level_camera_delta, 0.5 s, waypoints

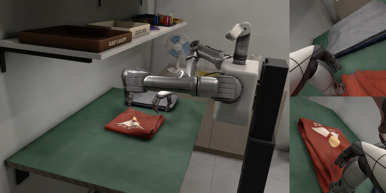R 147 651 1616, -6 100 -5, -95 -7 -29, 47, tips 13 19 134, 25 83 135, 7 82 136, -11 83 131. L -54 651 1712, -1 100 -3, 2 -3 -100, 40, tips 14 -23 135, 25 -79 136, 6 -79 136, -11 -79 131. Base. Camera 720, 2 33 94, 100 -6 0

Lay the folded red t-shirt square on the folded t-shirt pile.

R499499494504514493516t499492500i500508501m500508500r500508500 L498498496503494499521t499511500i500489500m500489500r500489500 B500500500
